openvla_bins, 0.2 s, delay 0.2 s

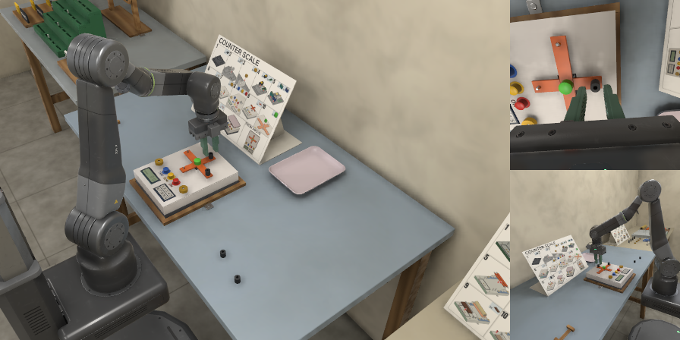R -139 -64 1530, 1 76 65, 82 -38 43, 25. Base. Camera 1050, -1 -76 -65

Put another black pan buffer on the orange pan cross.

137 154 95 128 128 128 74 128 128 128
